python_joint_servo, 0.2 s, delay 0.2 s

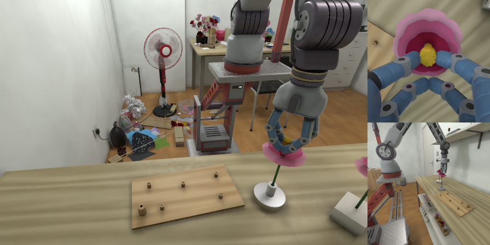R joints 9 35 109 -1 35 -50, 715 -84 1024, 1 -1 -100, 74 67 0, 14, tips 19 -16 147, 18 15 146, -18 5 146, -18 -6 146. Torso joints 553. Base. Camera 1062 -362 1327, -84 9 -54, 12 99 -1
arm.servo_j([0.154, 0.611, 1.910, -0.017, 0.607, -0.872])
arm.gripper.move(0.014)
arm.move_thumb(0.019, -0.016, 0.147)
arm.move_index(0.018, 0.015, 0.146)
arm.move_middle(-0.018, 0.005, 0.146)
arm.move_ring(-0.018, -0.006, 0.146)
torso.move(0.553)
base.move(0.000, 0.000, 0.000)

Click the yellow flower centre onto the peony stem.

arm.servo_j([0.157, 0.614, 1.913, -0.009, 0.592, -0.881])
arm.gripper.move(0.000)
arm.move_thumb(0.019, -0.011, 0.146)
arm.move_index(0.018, 0.008, 0.144)
arm.move_middle(-0.018, 0.000, 0.143)
arm.move_ring(-0.018, -0.003, 0.144)
